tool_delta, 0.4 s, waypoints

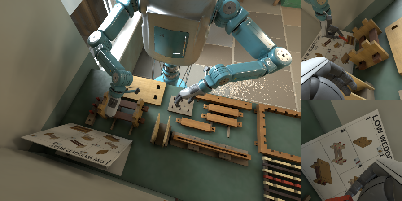R -239 671 262, -40 91 10, -29 -2 -96, 0, tips 16 37 124, 17 57 126, 6 45 62. L 137 668 311, -7 99 -12, 97 10 23, 43, tips 15 -18 124, 21 -75 125, 4 -75 125. Base. Camera 860, -4 90 44, 100 5 0

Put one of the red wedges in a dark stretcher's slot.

R616459436498495504500t502511496i501489496m500500500 L500500500500500500501t500500500i500501500m500501500 B500500500
